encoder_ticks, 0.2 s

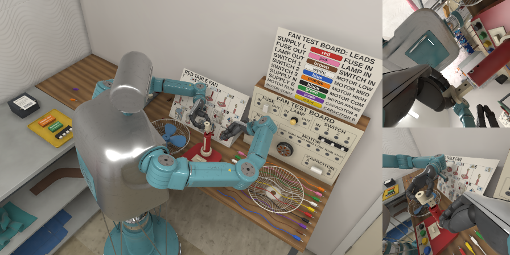R joints 77 29 -70 66 120 -84 -4, 467 -87 221, -74 25 -63, 49 83 -25, 0, tips 15 41 124, 21 51 126, 4 49 125. L joints 67 30 -72 76 -27 83 -2, 419 -1 251, 1 -100 -5, 100 1 3, 22, tips 14 -28 124, 21 -64 125, 4 -65 126. Torso joints 349. Base. Camera -235 -810 1281, 41 57 -71, 83 -56 2
2925,2378,1254,2802,3408,1095,2008,0,15,41,124,21,51,126,4,49,125,2807,2384,1233,2915,1736,2990,2024,22,14,-28,124,21,-64,125,4,-65,126,349,0,0,2048

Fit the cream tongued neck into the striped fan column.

2925,2378,1254,2803,3408,1095,2008,0,15,43,123,22,48,124,4,50,124,2794,2382,1234,2909,1742,2989,2019,7,15,-47,118,20,-53,122,4,-57,123,349,0,0,2048
